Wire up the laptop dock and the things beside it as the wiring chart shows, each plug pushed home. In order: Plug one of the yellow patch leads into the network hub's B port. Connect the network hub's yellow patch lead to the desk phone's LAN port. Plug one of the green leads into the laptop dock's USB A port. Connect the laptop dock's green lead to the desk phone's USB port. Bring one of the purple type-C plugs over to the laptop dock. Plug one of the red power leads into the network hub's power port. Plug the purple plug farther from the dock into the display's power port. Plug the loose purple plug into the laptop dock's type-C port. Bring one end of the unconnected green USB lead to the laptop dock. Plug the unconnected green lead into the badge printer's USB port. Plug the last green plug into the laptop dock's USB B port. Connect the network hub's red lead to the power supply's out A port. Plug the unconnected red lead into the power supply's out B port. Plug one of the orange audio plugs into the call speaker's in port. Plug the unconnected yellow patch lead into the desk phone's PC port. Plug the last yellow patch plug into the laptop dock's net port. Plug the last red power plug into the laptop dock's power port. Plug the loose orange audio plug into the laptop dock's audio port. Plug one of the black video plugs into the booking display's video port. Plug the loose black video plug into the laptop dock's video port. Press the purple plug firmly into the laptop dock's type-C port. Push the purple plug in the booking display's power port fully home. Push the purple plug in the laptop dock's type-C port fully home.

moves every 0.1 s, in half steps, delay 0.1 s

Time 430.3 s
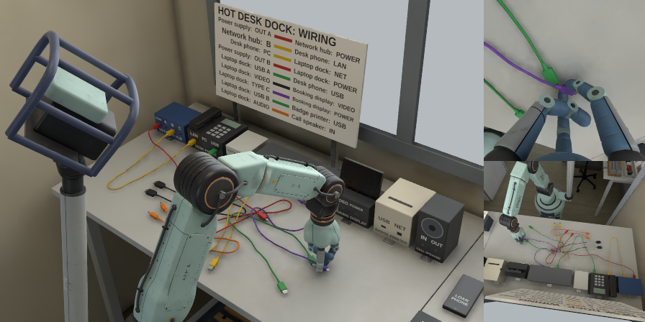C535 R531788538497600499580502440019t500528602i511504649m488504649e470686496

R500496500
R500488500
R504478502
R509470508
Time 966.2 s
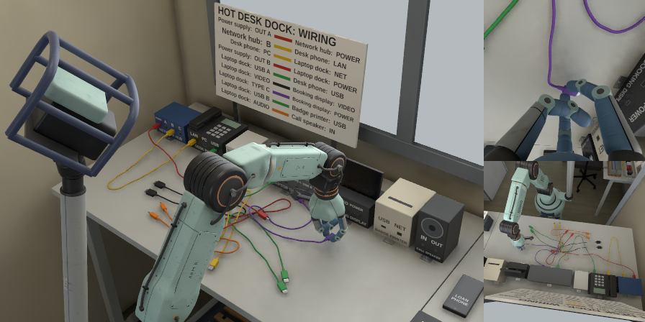C535 R537782555502600502586497550021t500528602i511506645m488508646e474690502

R476498475498528501500
R474500476498528501500
R474500476501528502500
R473500474501528502500
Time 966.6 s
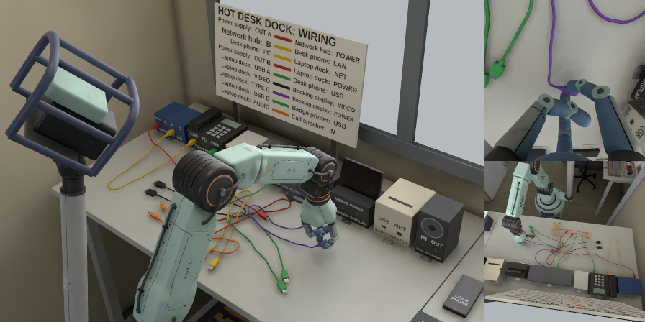C535 R531782550503600501595497531021t500528602i511506645m488508646e469686498

R473500474498526501500
R473500474500526500500
R473500474500526500500
R473502474498524501500
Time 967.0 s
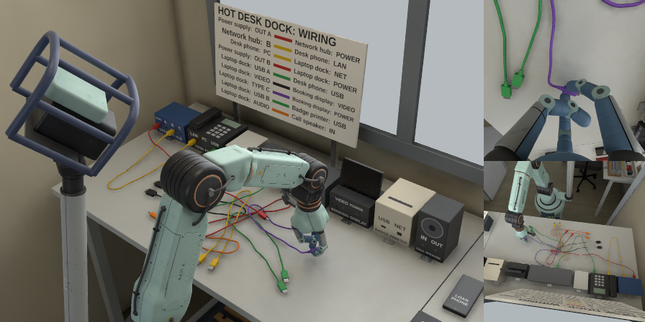C535 R525782544503600501599497510021t500528602i511506645m488508646e464683494

R473502474498522501500
R472502472500520500500
R472502472500520500500
R472504472500516500500
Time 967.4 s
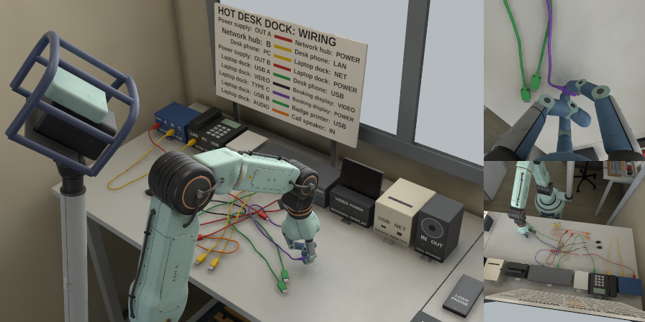C535 R519782538503600500600497494021t500528602i511506645m488508646e459680489

R473506474500512500500
R474506476
R479508480
R486506485
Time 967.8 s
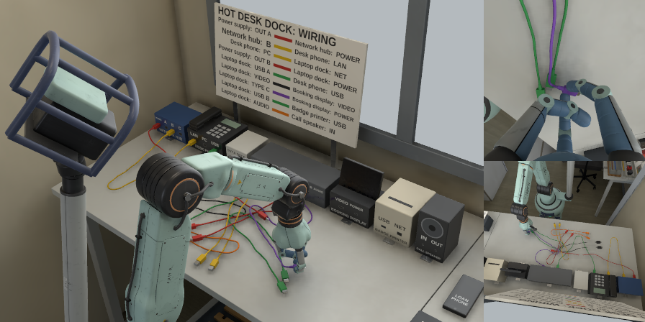C535 R513783532503600500599497486021t500528602i511506645m488508646e454678485

R492506491
hold
hold
hold
hold
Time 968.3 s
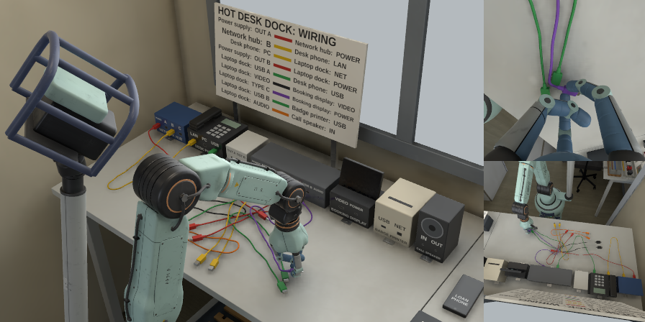C535 R512785531503600500599497486021t500528602i511506645m488508646e452677484

hold
R500502500499500503500
R501502502499502505500
R502504503495502512500
R502504503492502518500
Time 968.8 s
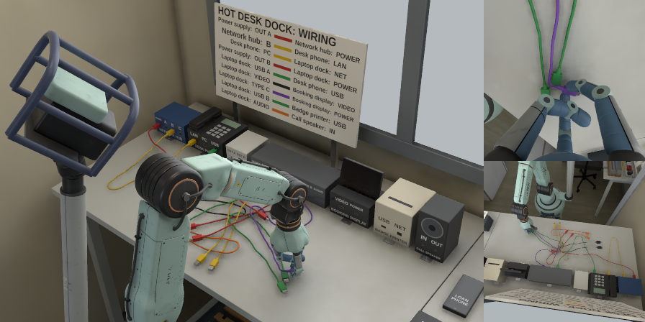C535 R512785531500600499599500485021t500528602i511506645m488508646e453677485

R502506503492502523500
R504506502492502526500
R503506501491502524500
R504506502491502524500
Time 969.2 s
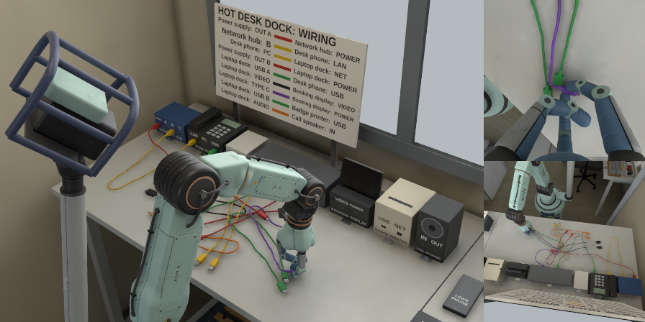C535 R512786531482598493597516484021t500528602i511506645m488508646e461681490

R504504502492500523500
R503506501495500519500
R501506502497502511500
hold
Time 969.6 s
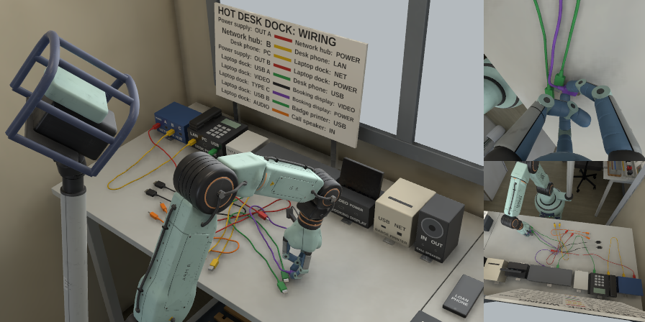C535 R512787532468594489594530482021t500528602i511506645m488508646e469685496

hold
hold
hold
Ri507504500m496502500
Ri511507499m493504500
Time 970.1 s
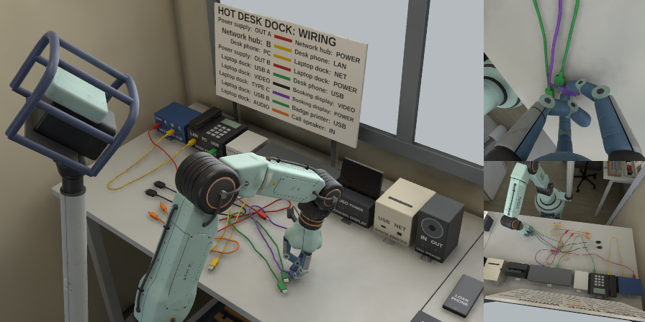C535 R512787532467594489593531481021t500528602i511506645m488508646e470686496

Ri511506498m491505500
Ri507504499m495502500
Ri499500502m500499501
Ri496498503m503497501
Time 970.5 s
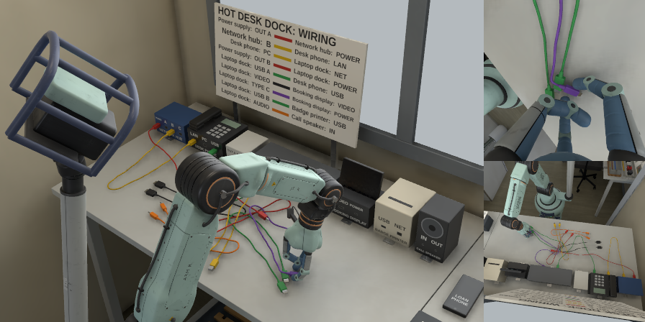C535 R512787532467594489593531481035t500528602i522512643m480513645e470686496

Ri495498503
Ri496498501
hold
hold
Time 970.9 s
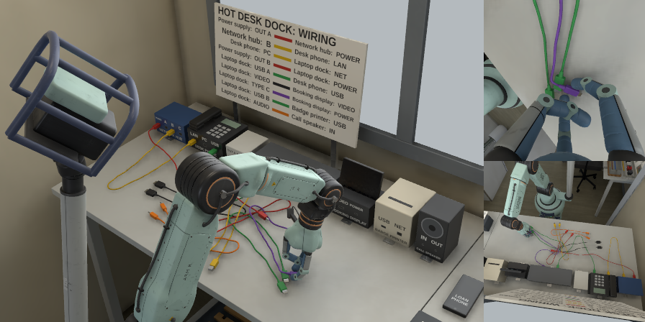C535 R512787532467594489593531481030t500528602i518510647m483510646e470686496

hold
hold
hold
hold
hold
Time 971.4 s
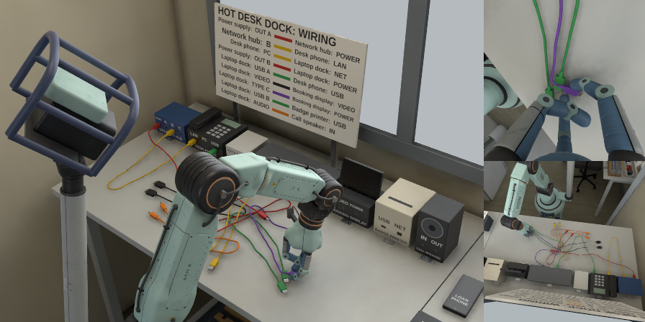C535 R512787532467594489593531481028t500528602i517509647m483510646e470686496

R500500500501498497500
R499500498502496492500
R497500499504494486500
R497500499504494484500
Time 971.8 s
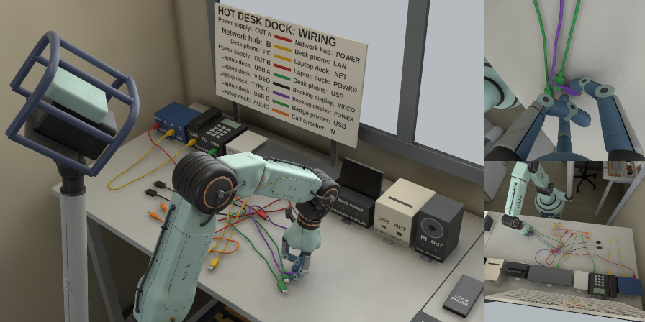C535 R512787532471595489595527484028t500528602i517509647m483510646e469685496

R497500499504494484500
R496500498504494484500
R496500498504494484500
R497500499505494485500
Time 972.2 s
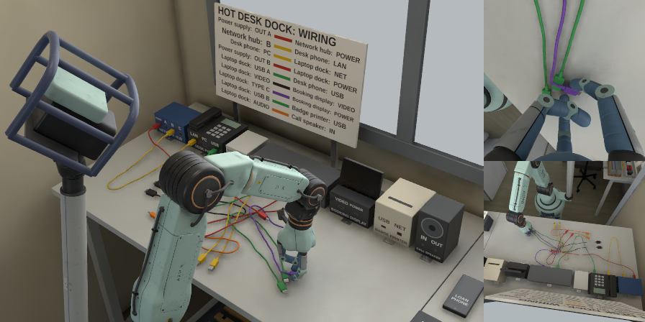C535 R512787532484598491598515489028t500528602i517509647m483510646e463682492

R497500499504492486500
R497500499503492485500
R497500499504494484500
R497500499504494484500
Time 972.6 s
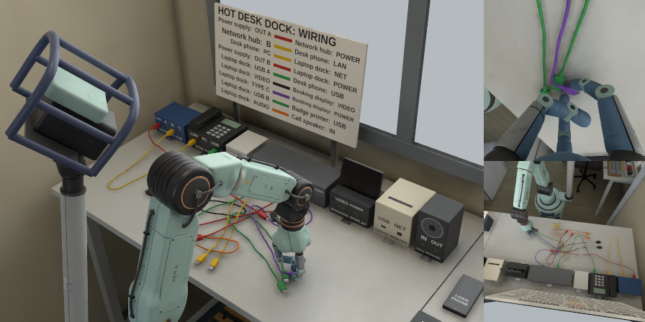C535 R511788531496600493600504495028t500528602i517509647m483510646e458680489

R497500499504496486500
R499502498
R499504498
R500506500
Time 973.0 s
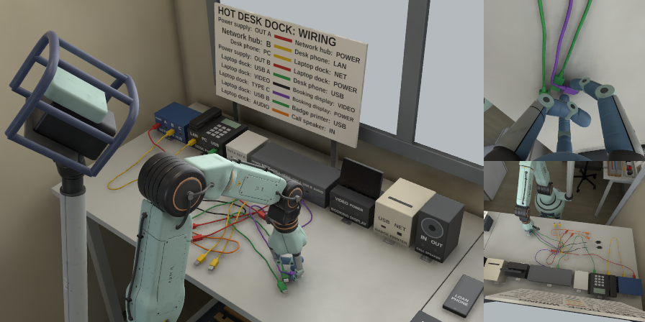C535 R511788531503600495600496497028t500528602i517509647m483510646e455678486

R500504500
R500502500
hold
hold
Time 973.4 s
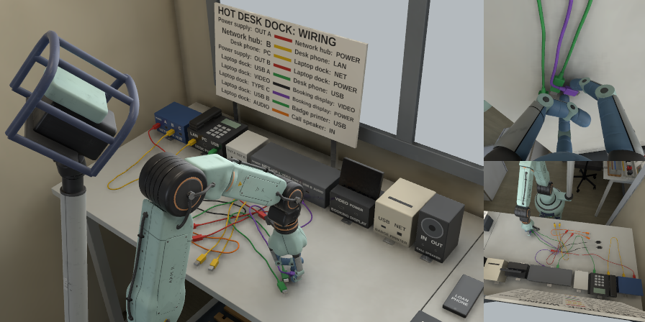C535 R511789531503600495600497497028t500528602i517509647m483510646e455678486

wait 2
Ri492495500m508495500
hold
Ri493496500
Ri493497499m508497499
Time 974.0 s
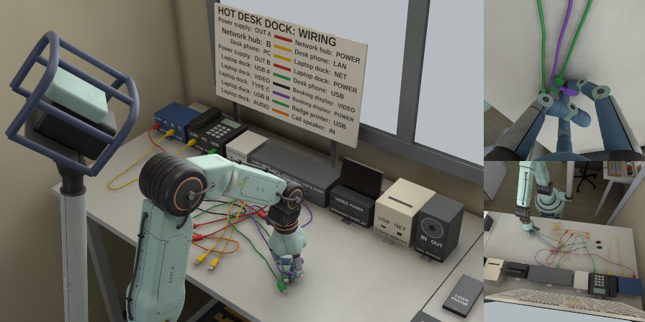C535 R511789531503600495600497497022t500528602i513507647m487507647e455678486

Ri489496497m512496497
Ri486496495m515496495
Ri484496492m518495492
Ri481496490m521496489
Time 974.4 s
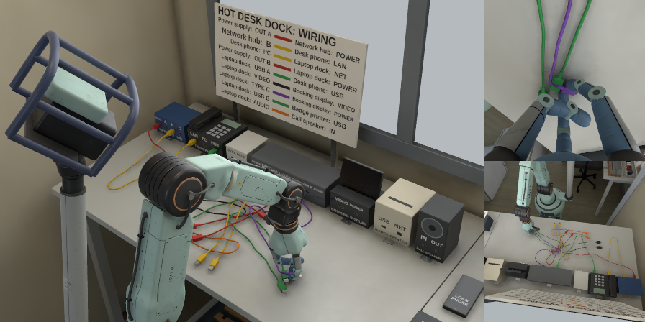C535 R511788531503600496600496497020t500528602i512505649m488505649e455678486

Ri481497489m521498488
hold
R500502500
hold
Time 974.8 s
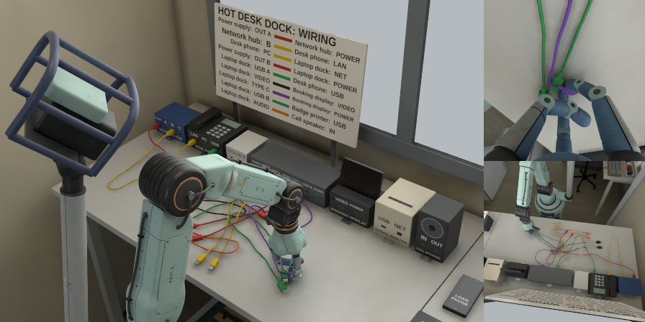C535 R511789531503600495600497497019t500528602i512504648m489504648e455678486

hold
hold
hold
hold
R501496502
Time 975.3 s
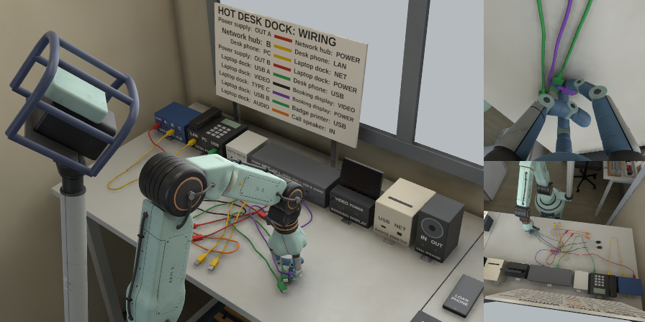C535 R511789531503600495600497497019t500528602i512504647m489504647e455678486

R504490502
R511486510
R517486518
R527486526500498500500
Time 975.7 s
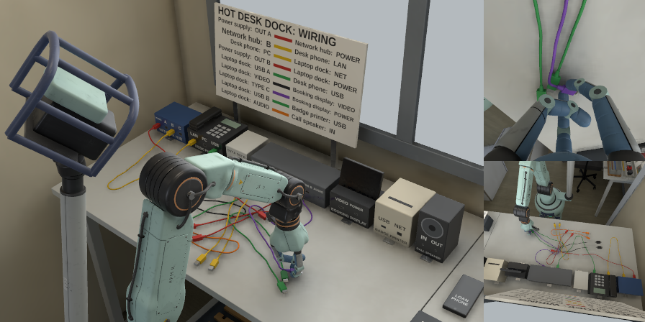C535 R513786533503600496600496497019t500528602i512504647m489504647e455678486

R534488534500494500500
R537492536501488497500
R537494536501480495500
R535494533503474494500
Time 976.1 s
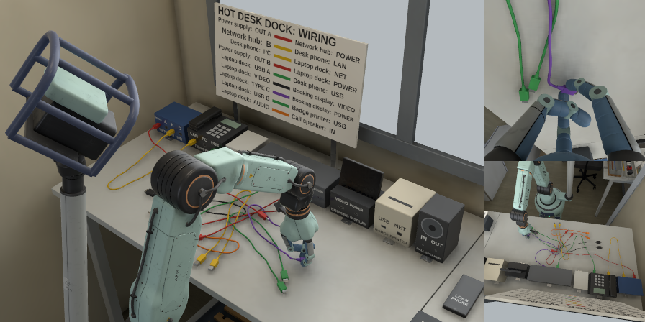C535 R520784540505600496600496504019t500528602i512504647m489504647e460680491

R533494529504470495500
R532496528504468495500
R535496528505468493500
R532496528505468493500
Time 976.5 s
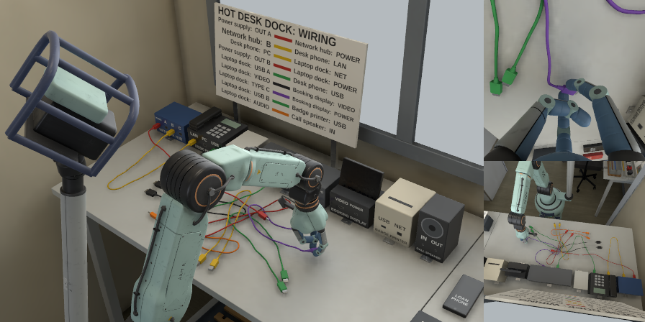C535 R528783547509600500596491527019t500528602i512504647m489504647e464683494

R531496526504466495500
R532496528506466494500
R532498528506466494500
R532496528507468496500
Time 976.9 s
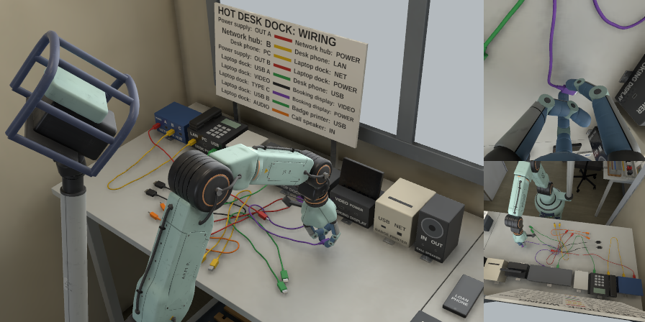C535 R535782553512599507586486550019t500528602i512504647m489504647e467685497

R533498529507468496500
R534498531505472497500
R535498533505476497500
R536500534503482498500
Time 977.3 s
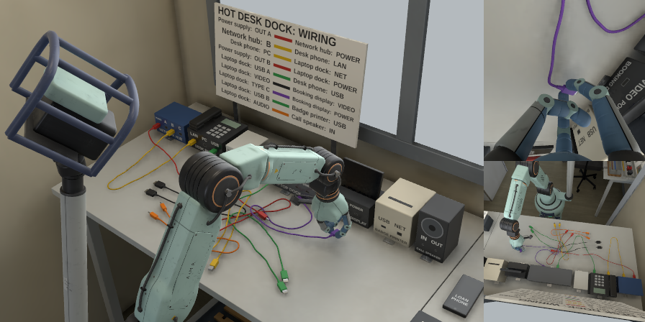C535 R543781560512598514572482567019t500528602i512504647m489504647e472688500

R536502537502490499500
R534502538502496499500
R529502534
R523502528
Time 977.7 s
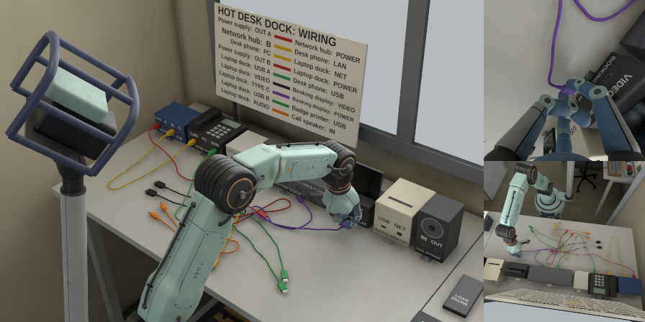C535 R551782568512598516567481572019t500528602i512504647m489504647e478694505

R518502522
R512502516
R508502509
hold
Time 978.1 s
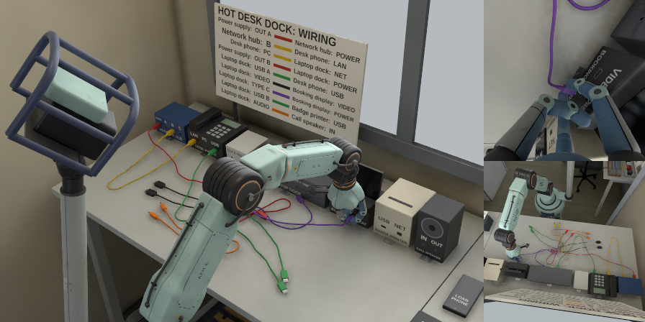C535 R554782572512598516567481572019t500528602i512504647m489504647e482699509

hold
hold
hold
hold
R500498500501500497500
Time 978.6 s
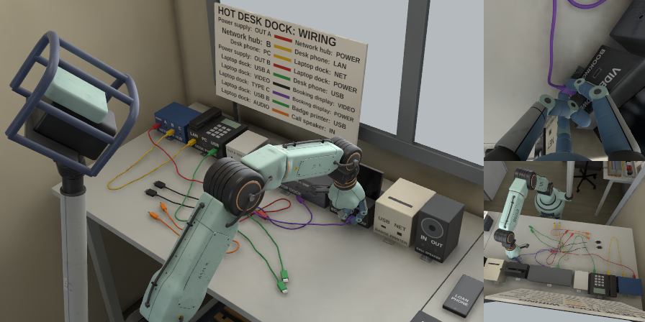C535 R555782572512598516567480572019t500528602i512504647m489504647e482699509

R500498500503502494500
R500500500503502494500
R501500502503500494500
R501500502503500494500
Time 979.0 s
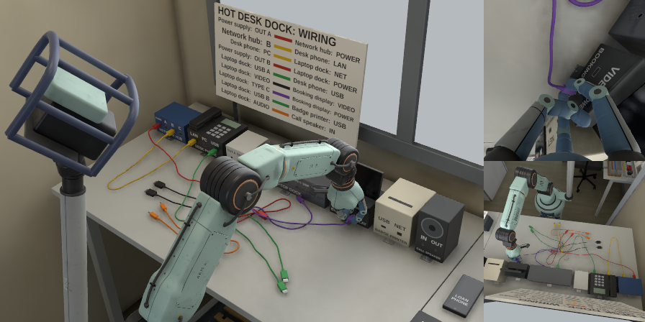C535 R555782572516597518566476571019t500528602i512504647m489504647e481698508

R500500500501502495500
hold
hold
hold
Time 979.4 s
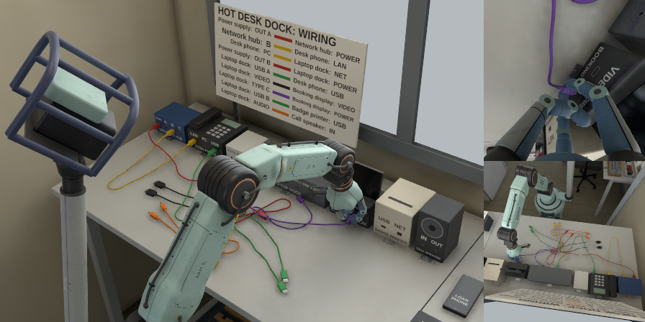C535 R555782573519596518566473570019t500528602i512504647m489504647e480696507

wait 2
R501498502
hold
R501500502
R501500502
R502500503
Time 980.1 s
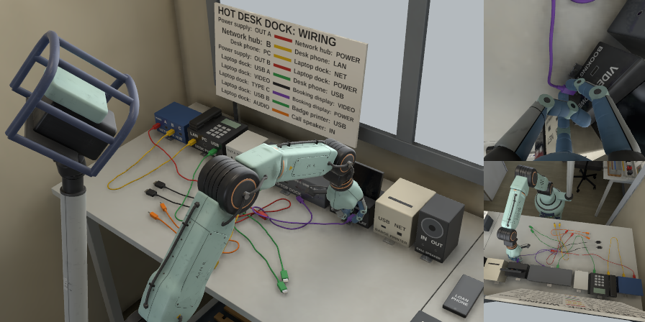C535 R555782573519596518566473570019t500528602i512504647m489504647e480697508

hold
R502500503
hold
hold
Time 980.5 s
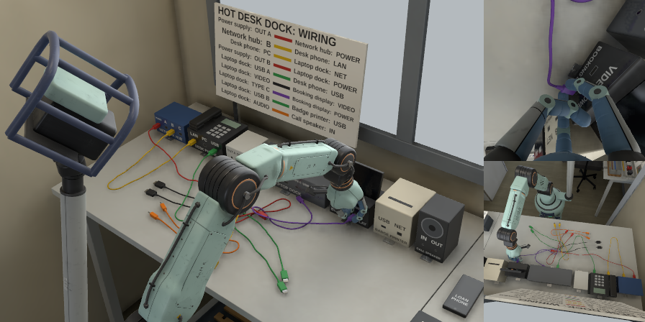C535 R555782573519596518566474570019t500528602i512503647m489504647e480697508

hold
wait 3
R503500501502498499500
R503500501502494499500
R503500501500492500500
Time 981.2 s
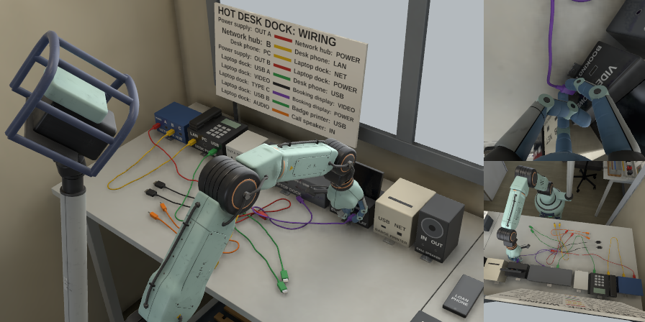C535 R556782573519596519565473571019t500528602i512503647m489503647e480697508

R504500500500494500500
R503500501501500497500
R500500504501506497500
R499500505500508500500
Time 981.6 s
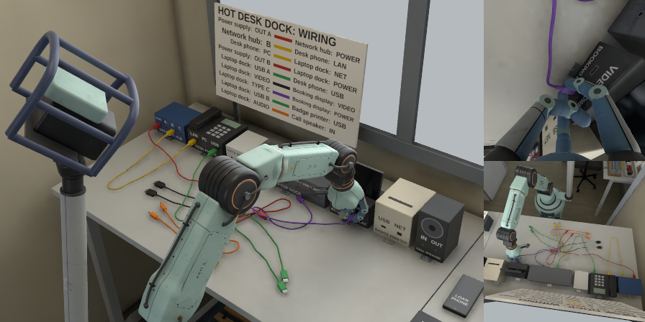C535 R556782573520596520564472572019t500528602i512503647m489503647e480697508

R500502504500510500500
R500500504502510499500
R499500505502508499500
R501500502500500500500
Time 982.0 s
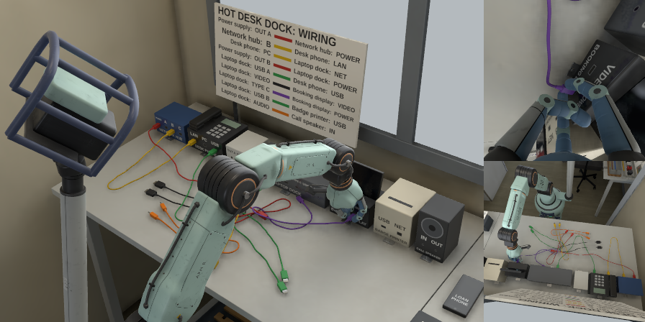C535 R556782574521596519569472567019t500528602i512503647m489503647e480697508

R503500501500494500500
R504500500502492499500
R504500500502492499500
R504502500500490500500
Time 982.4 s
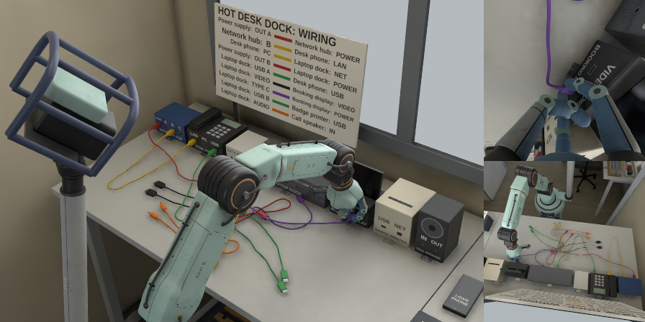C535 R556782574520596520566472570018t500528602i513502647m489503647e480697508

R505502501500492500500
R504500502500498500500
R500500504502506499500
R499500505502508499500
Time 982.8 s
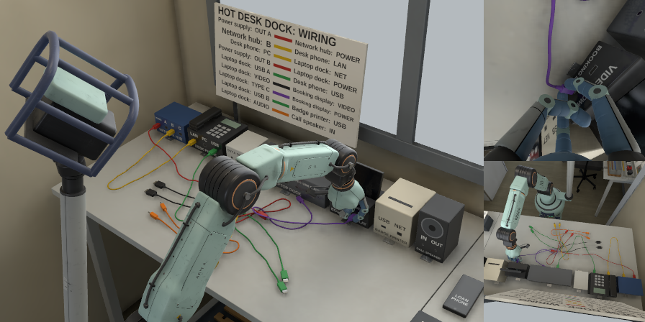C535 R556782574520596520564472572018t500528602i513502647m489502646e480697508

R500500504500508500500
R500500504500510500500
R499502505500508500500
R501500502500500500500
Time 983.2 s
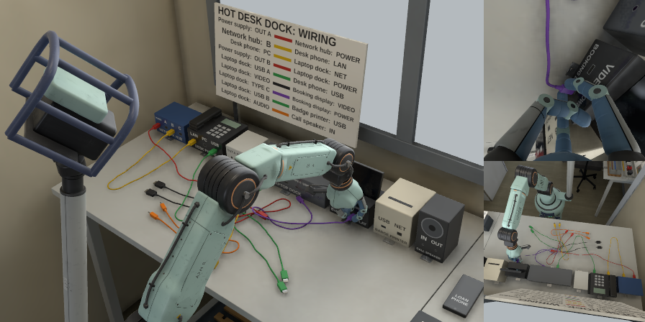C535 R556782574521596519568472567018t500528602i512502647m489502646e480697508

R503500501500494500500
R504500500500492500500
R503502501500494500500
hold
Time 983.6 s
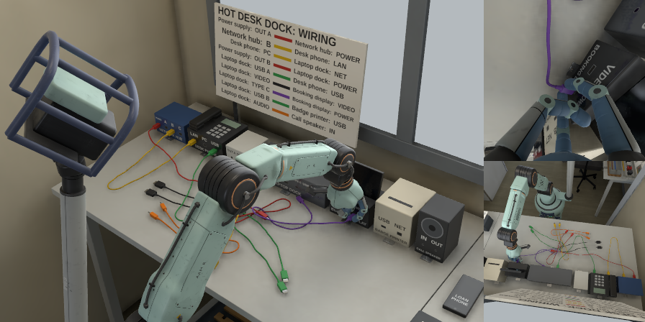C535 R556782574520596520566472570018t500528602i513502647m489502646e480697508

hold
hold
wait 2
R503500501502498499500
R504500502502496499500
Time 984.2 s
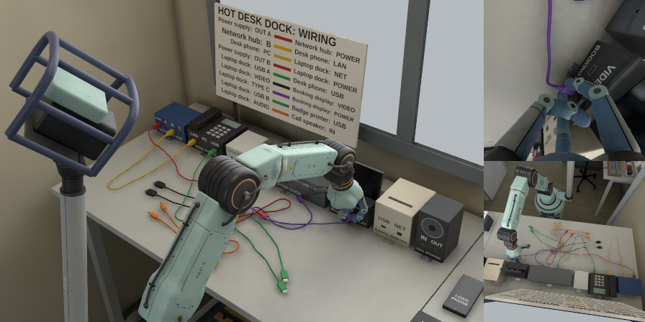C535 R556782574520596520565472570018t500528602i512502647m489502646e480697508

R505500501500494500500
R505500501500494500500
R504502502502500499500
R500500504501506497500
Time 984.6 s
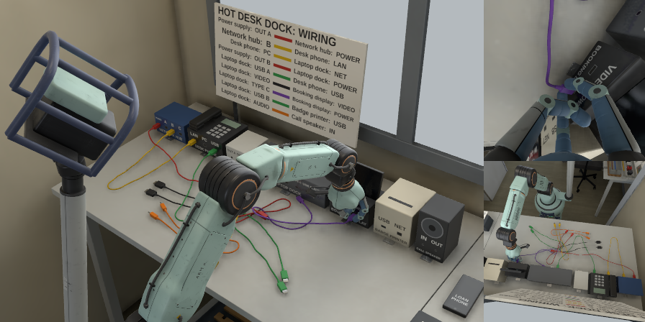C535 R556782574519596521563471572018t500528602i513501647m490502646e480697508

R500500504501508497500
R500500504500508500500
R501500506500510500500
R501502506502508499500
